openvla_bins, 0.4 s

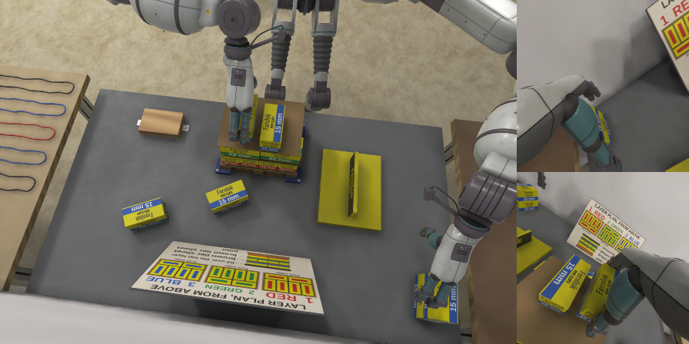R -39 -153 908, -2 38 93, -13 92 -37, 119, tips 21 -13 151, 30 134 152, 6 124 155. L 410 231 832, -1 36 93, 20 -91 36, 119, tips 22 23 146, 30 -138 148, 6 -139 149. Camera 1037, 1 -38 -93

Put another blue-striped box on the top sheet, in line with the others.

128 128 128 129 129 128 226 128 128 128 128 128 128 128 128 128 172 173 123 128 130 130 255 128 128 128 128 128 128 128 128 128
